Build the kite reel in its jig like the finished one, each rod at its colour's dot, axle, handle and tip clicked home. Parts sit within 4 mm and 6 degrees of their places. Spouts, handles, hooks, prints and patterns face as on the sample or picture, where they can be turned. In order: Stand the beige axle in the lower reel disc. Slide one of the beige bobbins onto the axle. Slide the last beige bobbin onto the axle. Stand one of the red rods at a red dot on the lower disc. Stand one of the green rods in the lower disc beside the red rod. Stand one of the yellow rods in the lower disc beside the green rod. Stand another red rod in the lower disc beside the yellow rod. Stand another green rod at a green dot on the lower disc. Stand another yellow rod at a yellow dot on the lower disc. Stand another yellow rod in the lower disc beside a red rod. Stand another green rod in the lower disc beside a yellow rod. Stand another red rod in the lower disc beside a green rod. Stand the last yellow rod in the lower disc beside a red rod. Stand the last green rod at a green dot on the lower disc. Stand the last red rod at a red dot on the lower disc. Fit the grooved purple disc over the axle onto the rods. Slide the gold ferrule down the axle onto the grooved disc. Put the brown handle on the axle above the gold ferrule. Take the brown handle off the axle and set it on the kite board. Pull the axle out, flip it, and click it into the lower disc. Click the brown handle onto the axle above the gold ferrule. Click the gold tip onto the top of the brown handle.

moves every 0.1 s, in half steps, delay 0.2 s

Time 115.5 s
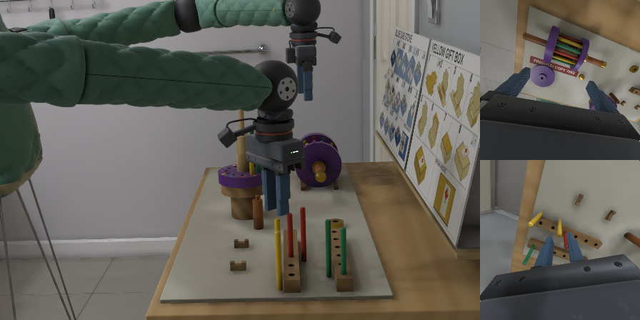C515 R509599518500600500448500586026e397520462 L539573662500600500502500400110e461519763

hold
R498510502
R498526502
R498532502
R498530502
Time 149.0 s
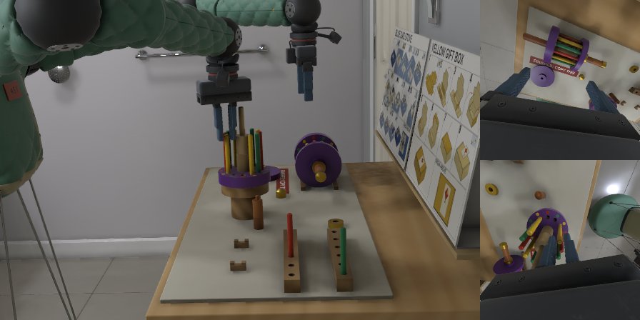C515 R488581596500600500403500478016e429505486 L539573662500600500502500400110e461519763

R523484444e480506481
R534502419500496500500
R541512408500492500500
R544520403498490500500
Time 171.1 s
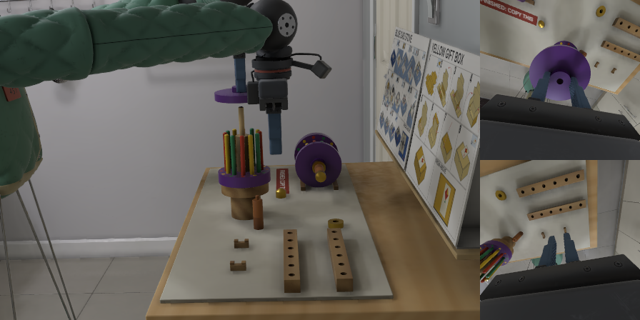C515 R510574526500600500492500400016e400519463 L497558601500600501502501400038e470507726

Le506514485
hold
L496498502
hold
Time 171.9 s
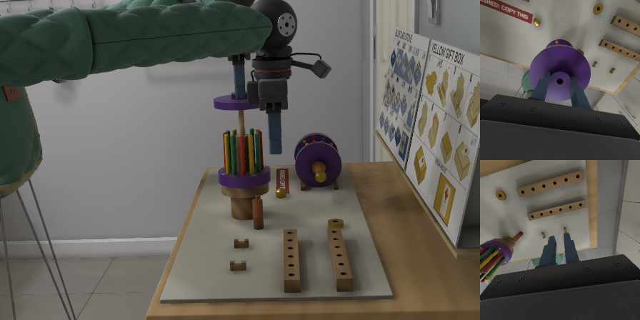C515 R510574526500600500492500400016e400518463 L497561600500600500502500400038e471509725

L496526502
L496540502
L498546502
L498546502
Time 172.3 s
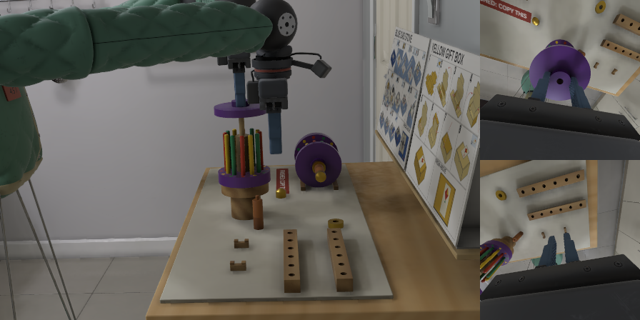C515 R510574527500600500492500400016e400518463 L497567600500600500502500400038e472512725

L498536502
L498524504e505520489
L498514504e503512490
L498510502
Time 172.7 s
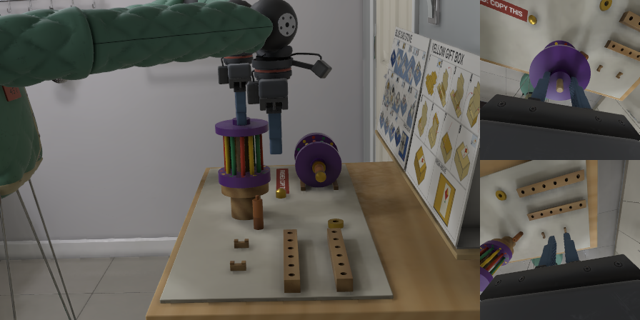C515 R510574527500600500492500400016e400518463 L497576600500600500502500400038e472516725

L498504502
L498500502
hold
hold
L498496502
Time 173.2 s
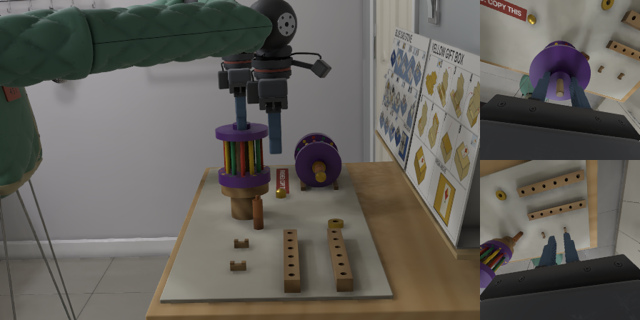C515 R510574526500600500492500400016e400518463 L497578600500600500502500400038e472517725

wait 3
R505504513 L498498504500500500515
R513514526 L498494502
R527532544 L498482502
R539548557 L498464504
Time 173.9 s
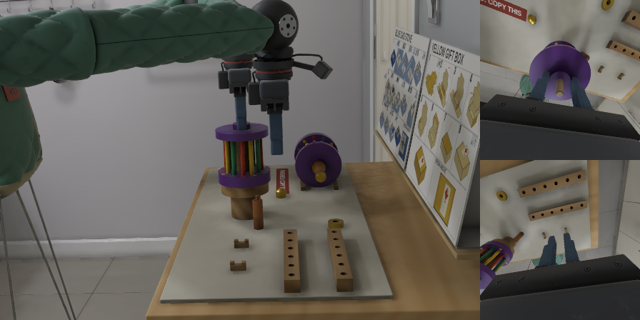C515 R512575529500600500492500400016e402518465 L497577600500600500502500400053e472517725

R544560566 L499434512
R546564570500500500537e584508553 L501410524
R545564574e582510554 L502416551
R544562572e580516556 L505440577
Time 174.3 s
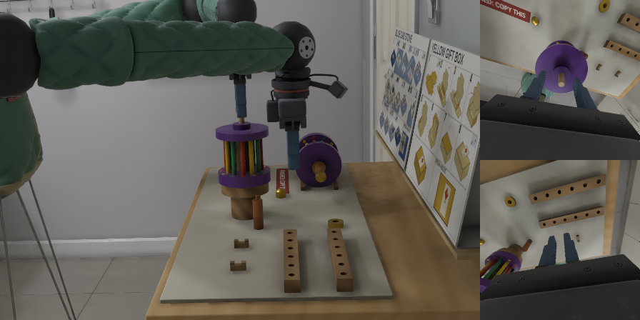C515 R521588542499600500492500400016e416519472 L497565603500600500501500400053e471511727

R544564572e578522558 L508476598
R546564572e577526562 L509502610
R546564572e577528566 L508520614
R546564572 L506528614500500500500
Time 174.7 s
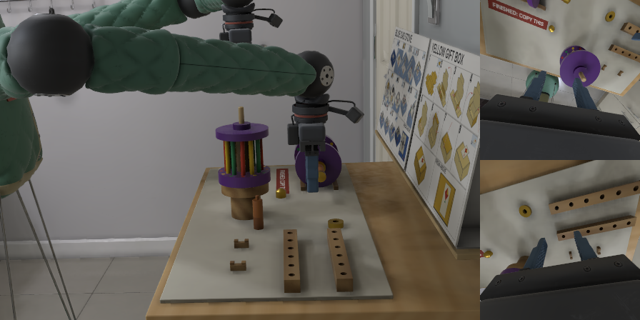C515 R531602556499600500492500400053e431522483 L499559621500600500502500400053e466509744

R542562568 L505534609
R537558561 L505536609e467532587
R527542546 L503536611e464530582
R516526530 L503532611e460532584
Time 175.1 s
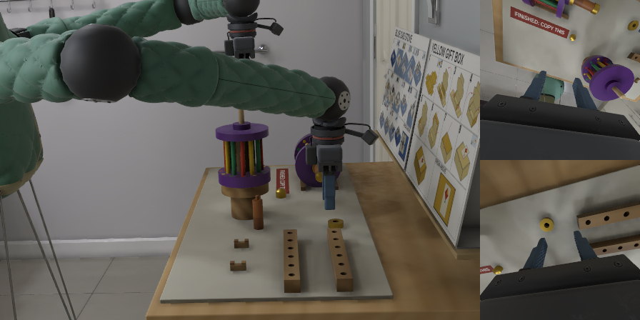C515 R541617571499600500492500400053e444528495 L501566645500600500501500400053e459514765

R506508515 L503528609e458530578
L503520605
L502510583
L502502553
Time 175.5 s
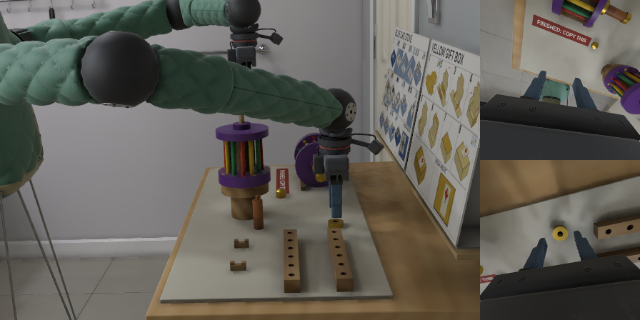C515 R544620575500600500492500400053e447529499 L503573668500600500501500400053e449519783

L501498524
hold
R498498500
hold
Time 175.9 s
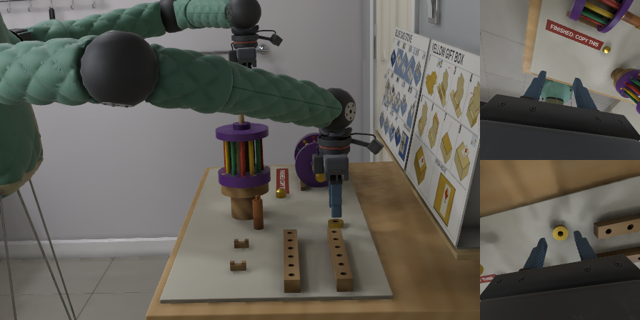C515 R544621575500600500492500400053e447530499 L503574675500600500501500400053e446520788

hold
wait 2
R496496500
L498498502
hold
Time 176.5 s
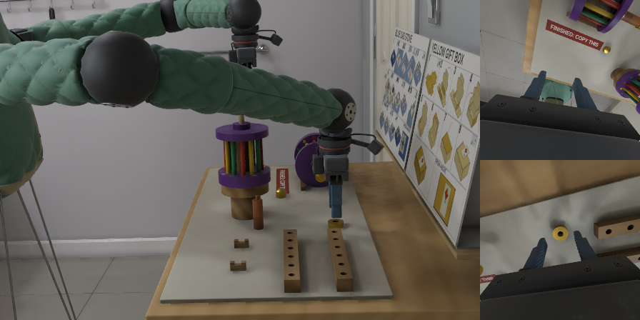C515 R544621575500600500492500400053e447530499 L503573675500600500502500400053e446520788

hold
R498510502
R500526502
R500532500
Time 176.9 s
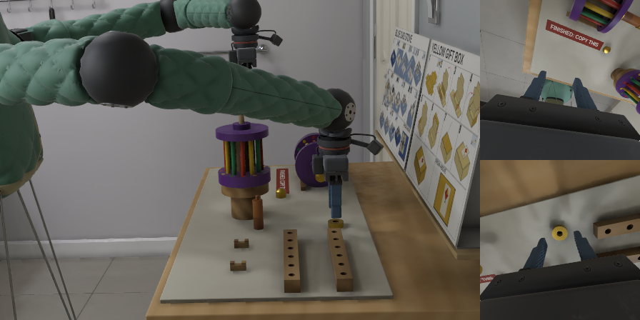C515 R543621574500600500492500400053e447530499 L503574675500600500502500400053e446520788

R500528500
R498518502
hold
hold
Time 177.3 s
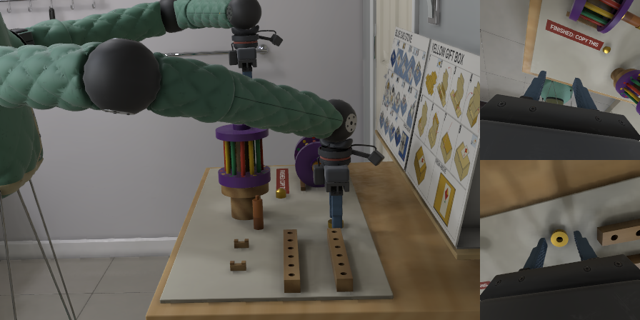C515 R544628574500600500492500400053e448533500 L503574675500600500502500400053e446520788

R498496502500500498460
R498496502500500500460
R498496500500500500460
R498496500500500500490
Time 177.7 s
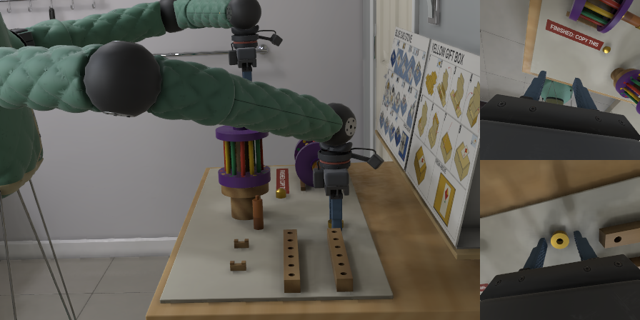C515 R544628574500600500492500400036e448533500 L503573675500600500502500400053e446520788

R498494502500500500490
R498482502498500500490
R498464502
R494434503e503478506
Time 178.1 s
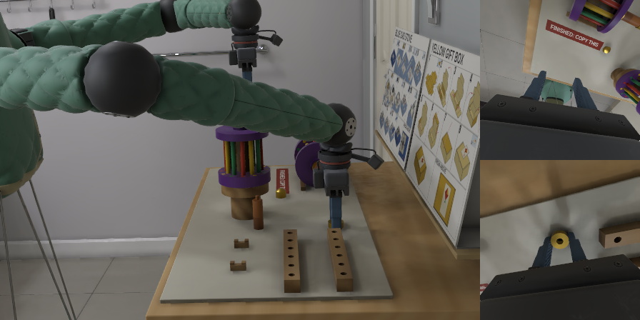C515 R544628574500600500492500400032e448533500 L503574675500600500502500400053e446520788

R487410505e498464502
R481396510e494458499
R472396513e492464497
R466398518e492468497
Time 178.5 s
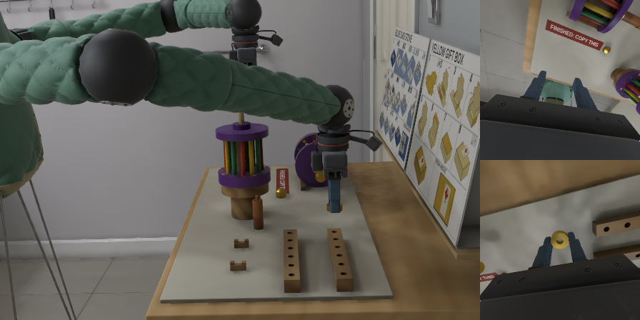C515 R542613575500600500492500400032e445525497 L503574675500600500502500400053e446520788

R459400521e492464499
R450404526e492466499
R444406527e488464497
R440412531e490466499
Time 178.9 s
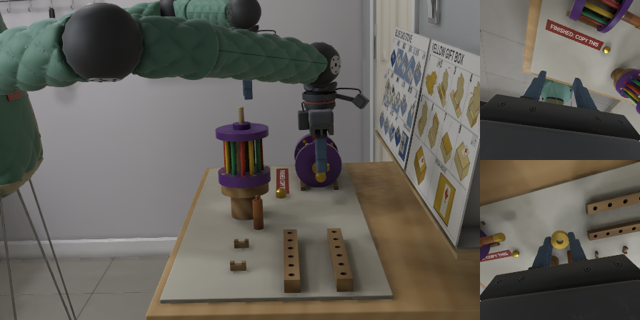C515 R535592579500600500492500400032e440516494 L503574675500600500502500400053e446520788

R435418534e492470501
R431424538e492472501
R426428541e494470503
R422438545
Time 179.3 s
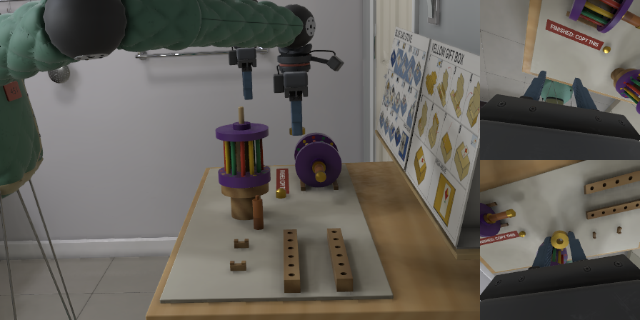C515 R522575586500600500492500400032e436507492 L503574675500600500502500400053e446520788

R418446548
R420466547
R428484544e505490509
R450504530e507498507
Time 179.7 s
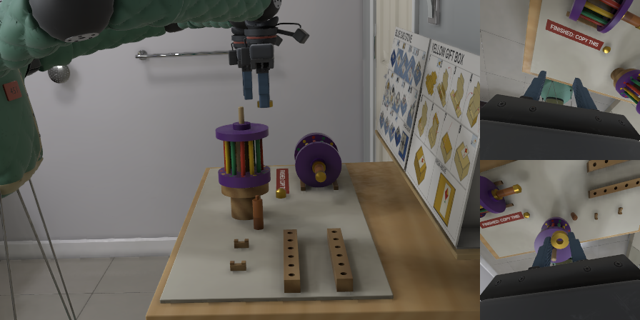C515 R506563595501600499492499400032e433502491 L503574675500600500502500400053e446520788

R476514515e511508507
R491512505e511510507
hold
hold
